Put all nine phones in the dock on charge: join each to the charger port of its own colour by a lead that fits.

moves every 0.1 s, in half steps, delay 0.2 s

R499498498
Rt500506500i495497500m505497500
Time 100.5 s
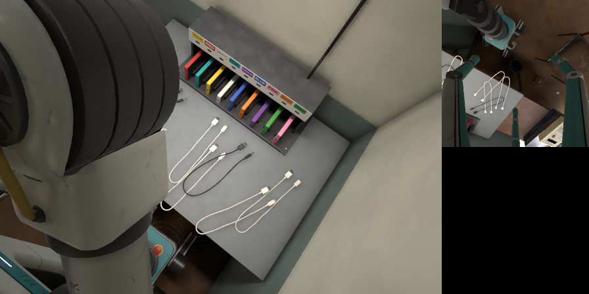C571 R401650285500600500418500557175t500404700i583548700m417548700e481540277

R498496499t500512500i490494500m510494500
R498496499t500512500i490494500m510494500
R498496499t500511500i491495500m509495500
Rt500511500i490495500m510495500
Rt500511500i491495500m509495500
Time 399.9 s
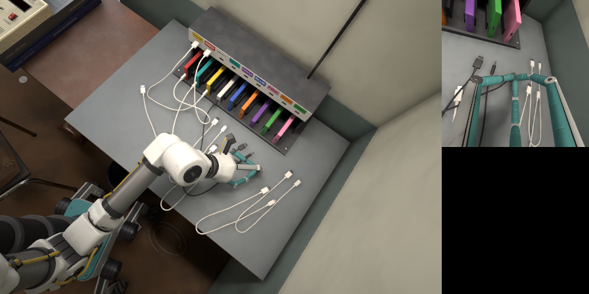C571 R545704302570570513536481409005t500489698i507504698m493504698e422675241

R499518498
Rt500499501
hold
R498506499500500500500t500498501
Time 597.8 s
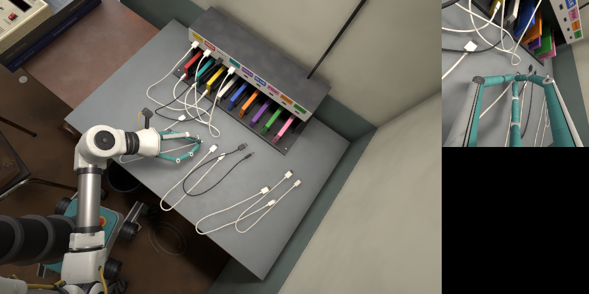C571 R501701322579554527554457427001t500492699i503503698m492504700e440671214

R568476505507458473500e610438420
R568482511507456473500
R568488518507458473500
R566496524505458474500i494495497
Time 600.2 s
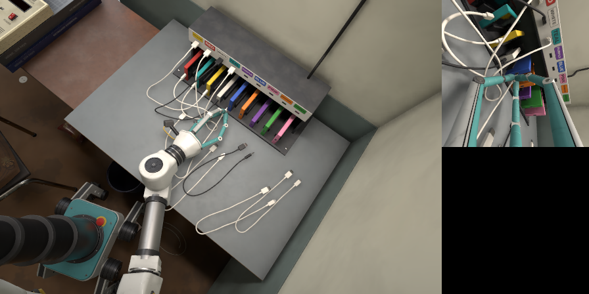C571 R519700347564524573568439460001t500492699i503502698m493505700e465661207

R498494507513510521500e488508510
R498494507513512523500
R500494506
R502496506
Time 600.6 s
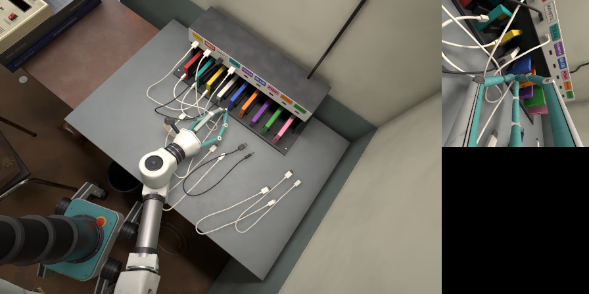C571 R519700347565526571572448453001t500492699i503502698m493505700e463662209

R502496506
R501498504
R501498502501500502500
hold
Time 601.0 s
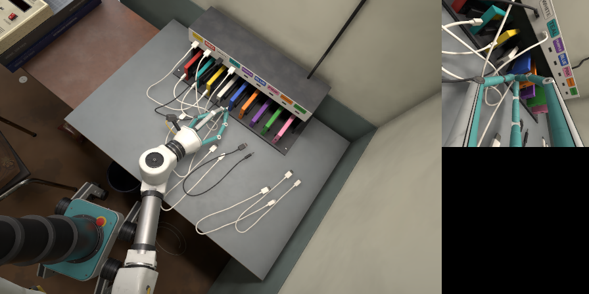C571 R519700348566527570572452451001t500492699i503502698m493505700e462663210

R498496501
hold
hold
hold
hold
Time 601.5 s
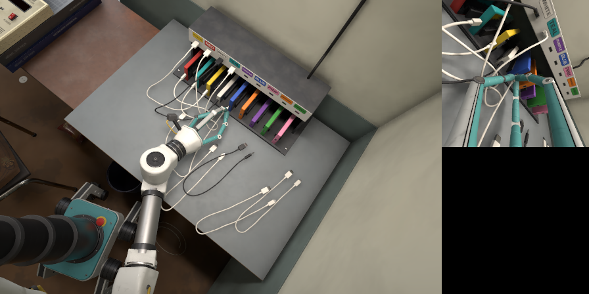C571 R520700348565527571573453451001t500492699i503502698m493505700e462663210

R498496501
hold
R501496502
R501498502
R502498501e488506503
R502498501e480510504
R501498502e476512505
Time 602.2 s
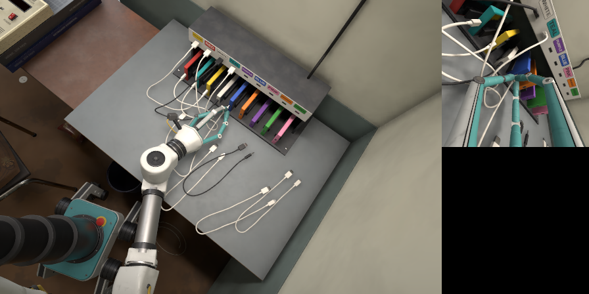C571 R520700349565527571573453451001t500492699i503502698m493505700e462663211

R501498504498500501500
R501498504496500501500t500512496i489493495m515490493
R504498505495500504500t500513495i487492494m517489492
R504498505493500504500t500515494i485491493m519488491
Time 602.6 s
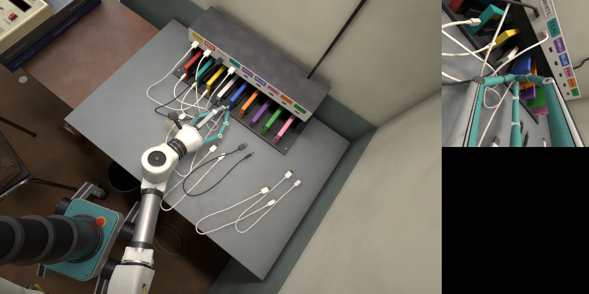C571 R520700349565528570573452451001t500492699i503502698m493505700e459665211

Rt500516494i484491493m520487490
R502498506497500503500
hold
R501498504
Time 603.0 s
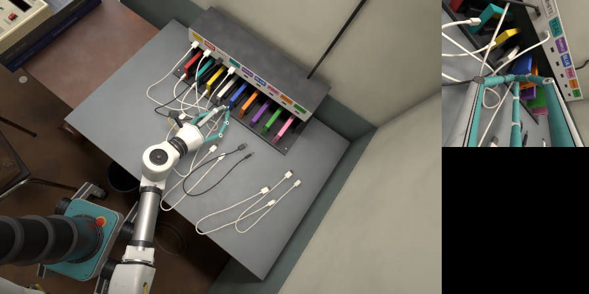C571 R520700349565531570574452453000t500493699i502502697m494506699e460664211

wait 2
R500498500
R498496499
R497494497
R494494495
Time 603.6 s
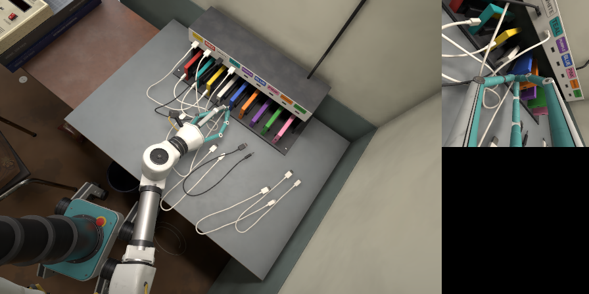C571 R520700349565532569574453453000t500493699i502502697m494506699e460664211

Rt500510497i491494496m513490494
hold
hold
Rt500511496
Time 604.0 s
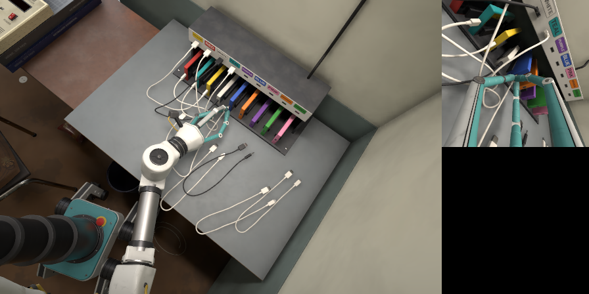C571 R520699349564532570574453453000t500492699i502502697m494506700e460664211

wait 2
R499496498505500494500e482506497
R499498496510498491500e465512496
R499500496514498490500e451516498
R497504497512498490500e450518500
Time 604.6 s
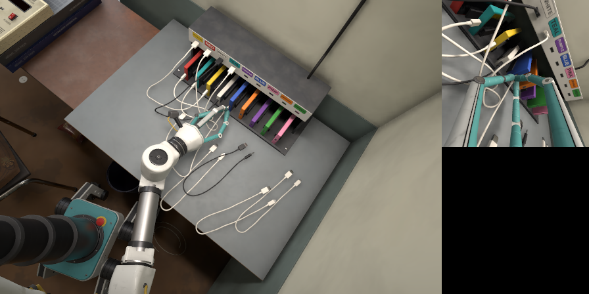C571 R520699349565531570574453452000t500492699i503502698m494506700e460664211

R498506499508498493500
R498504501505498496500
R499500502503498497500
hold
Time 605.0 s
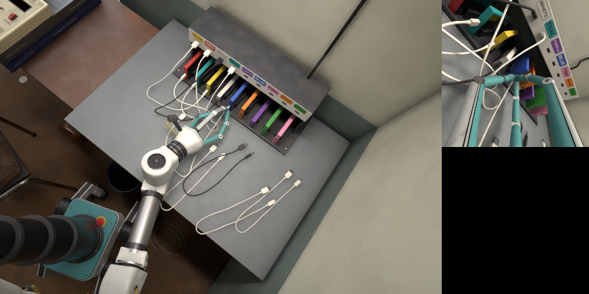C571 R520700349565523572572452450000t500492699i503502698m494506700e452667211

hold
hold
hold
hold
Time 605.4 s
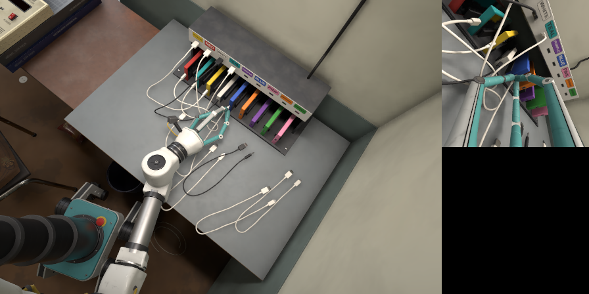C571 R520700349565522573572452450000t500492699i503502697m494506700e452667211

hold
R500498500
R501498502
R501498502498500501500
R501496504497500503500
R501494504493500504500
R501494504493500506500t500512495i489494495m515489493
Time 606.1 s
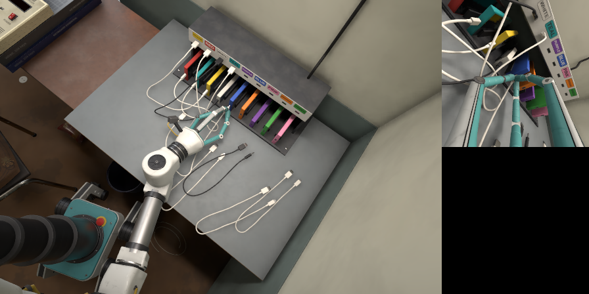C571 R521700349565522573572452450000t500492699i503502697m494506700e452667211

Rt500513495i488492494m517488492
Rt500515494i486491493m519487491
Ri485491493m520486490e497502505
Rt500515494
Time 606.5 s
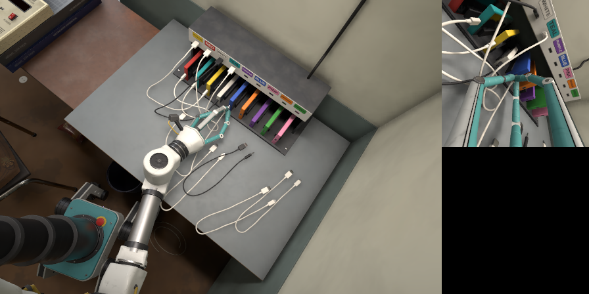C571 R521700349564526572573452452000t500493699i502502697m494506699e453667211

hold
hold
R499498502502500501500e488504503
R498498501507500502500e474508503
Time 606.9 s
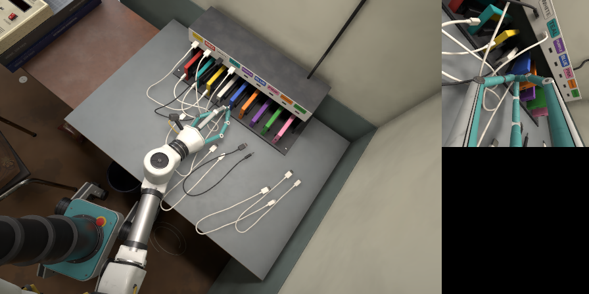C571 R521700349564526572573452452000t500493699i502502697m494506699e452667212

R499498498509500503500e462512505
R499500496510500505500
R499500496510500505500e458512506
R499500496510500505500t500510496i491494496m514490493
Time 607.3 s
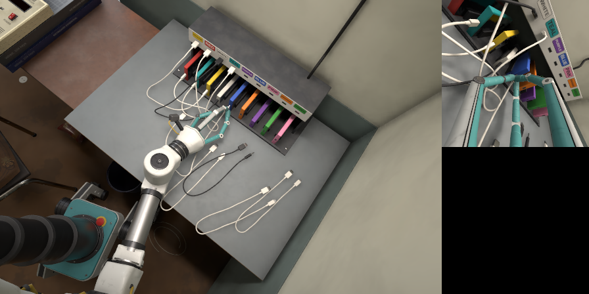C571 R521700349564525573574455450000t500493699i502502697m494506699e447669212

R499500498e462510511
Re468508512
R499498502e473508514
R499498502498500501500e481506512
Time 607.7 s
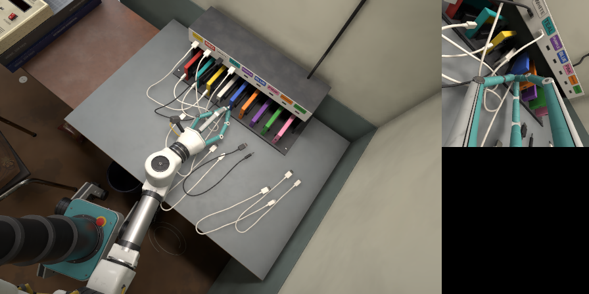C571 R521700349563523574575459448000t500492699i502502697m494506699e441670214

Re488504510
Rt500512496i489493495m516489493
Rt500514495i487492494m518487491
Rt500516494i485491493m520486490
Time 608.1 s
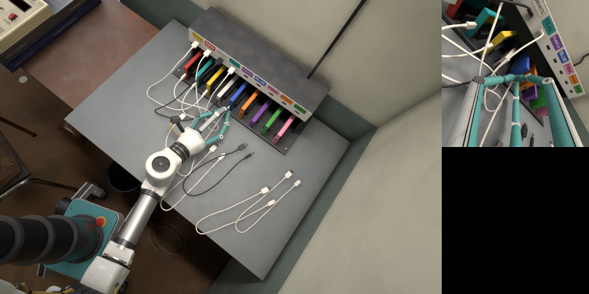C571 R521700349563524574575460448000t500492699i502502697m494506699e438671215

hold
hold
R501496504498500501500t500515494
R501494504496500499500
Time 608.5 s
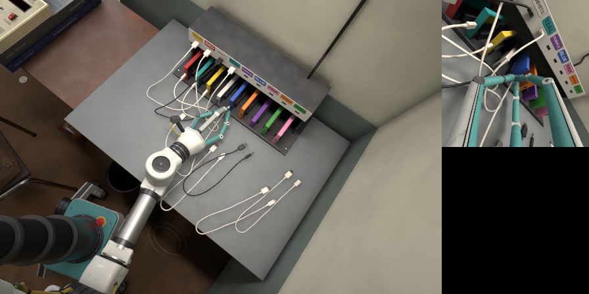C571 R521700349563524574575459448000t500493699i502502697m494506699e438671215

R502492506492500500500
R502494506489500499500
hold
hold
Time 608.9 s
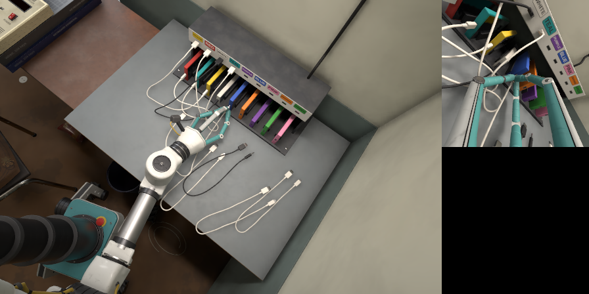C571 R521700349563526573575458449000t500493698i502501697m494506699e441671214

hold
hold
hold
R501498504
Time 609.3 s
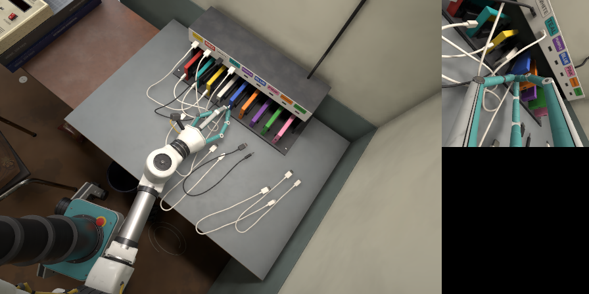C571 R521700349563528572575457451000t500493698i502501697m494506699e443670214

R501500502502500499500
hold
R498502501
R498504501503500497500
hold
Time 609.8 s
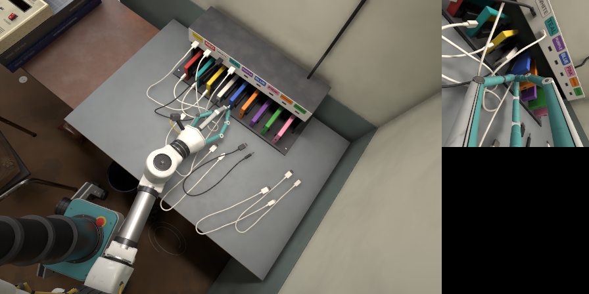C571 R521700349563527573575457450000t500493698i502502697m494506699e442670214

R500504500
R502500499
hold
R502498499
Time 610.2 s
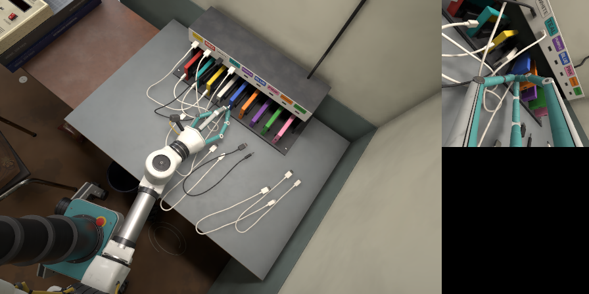C571 R521700349564525573575456450000t500493698i502502697m494506699e439671215

R500496500
R501496502
R499496502499500498500
R497496503497500497500
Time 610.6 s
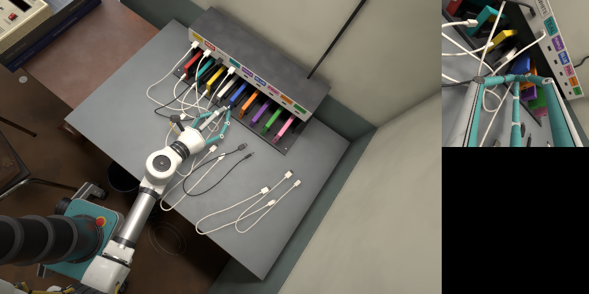C571 R521700349564525573575457450000t500493698i502501697m494506699e440671215

R497498503496500495500
R495498504
R497498503
hold
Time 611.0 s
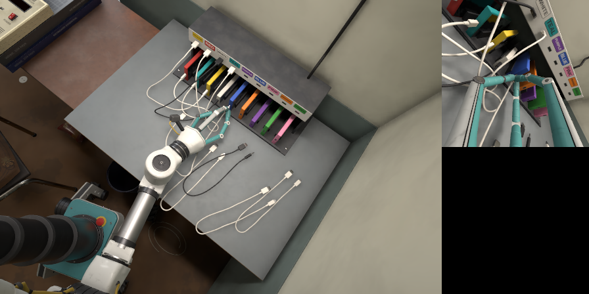C571 R521700349564525573574455450000t500493698i502502697m494506699e440671215

R499500502
R500500500501500502500
hold
hold
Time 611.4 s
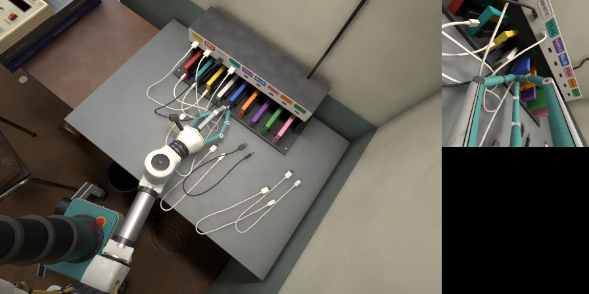C571 R521700350564525573574454451000t500493698i502502697m494506699e439671215

R500498500
hold
hold
hold
hold
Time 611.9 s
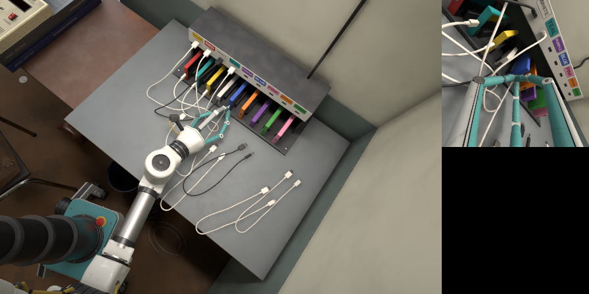C571 R521700349564525573574455450000t500493698i502502697m494506699e440671215

hold
R498498499
R498498499499500502500
Rt500513496i488493495m516488492
R498498499497500503500t500510497i491494496m513490494
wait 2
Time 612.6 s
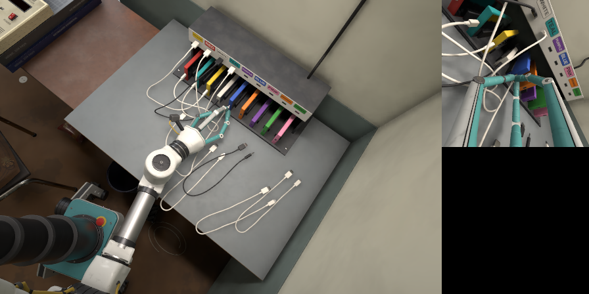C571 R521700349564526573575455451000t500493699i502502697m494506699e441671215

R498498499t500511496
hold
hold
hold
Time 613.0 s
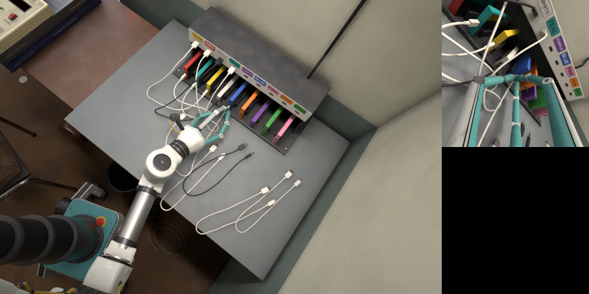C571 R521700349563527572575455451000t500492699i502502698m494506700e442670214

R498498499498500501500
hold
R500498500496500501500
hold
R501496502
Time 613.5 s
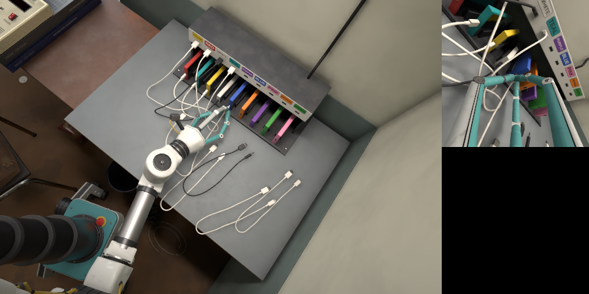C571 R521700349563528572575455451000t500492699i502502698m494506700e443670214

R501496502499500502500t500512496i488493495m516488493
Rt500514495i487492494m518487492
Rt500516494i485491493m520486490
hold
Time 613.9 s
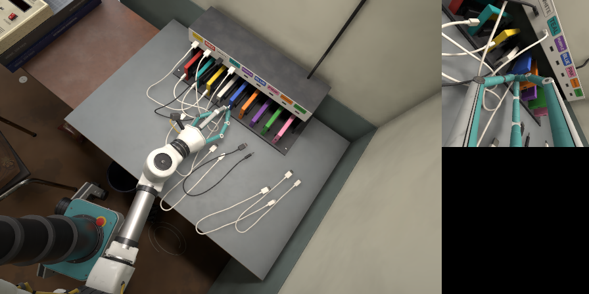C571 R521700349563529572575455452000t500492699i502502697m494506700e444670214

hold
hold
R498498501
hold
R496498499
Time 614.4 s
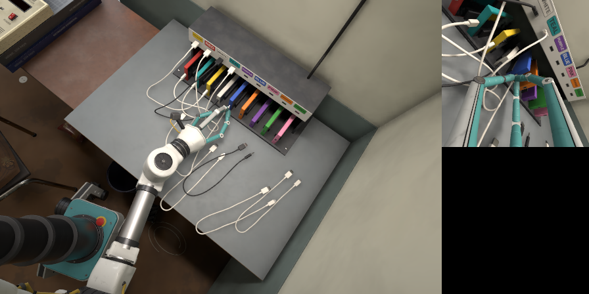C571 R521700349563530572576456452000t500493699i502502697m494506700e445670214

hold
Rt500513495i488492494m516488491
Rt500511496i491494496m513489493
R498498501498500501500
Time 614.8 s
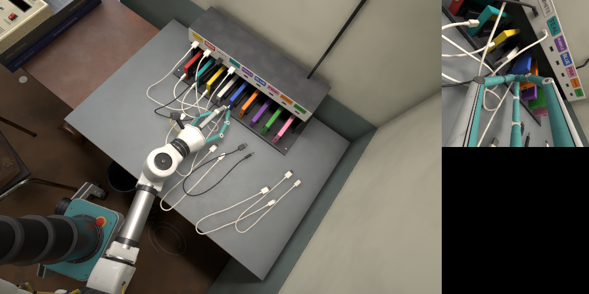C571 R521700349563530572576456452000t500493699i502502697m494506700e444670213

hold
R499496502496500501500t500511496
hold
hold
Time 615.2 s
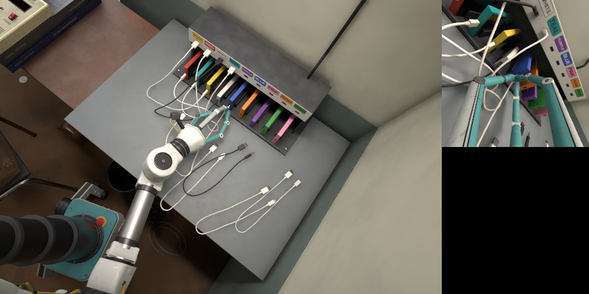C571 R521700349563530572576455452000t500493699i502502697m494506700e445670213

Rt500512495i488493495m516488492
Rt500514495i487492494m518487491
Rt500516494i485491493m520486490
R501498502t500515494
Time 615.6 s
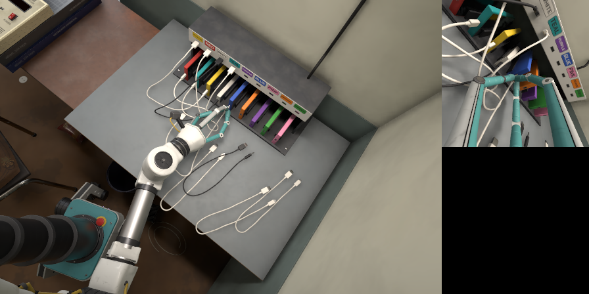C571 R521700349563532571576455453000t500493699i502502697m494506700e446669213

hold
hold
R498498501
R498498499498500499500
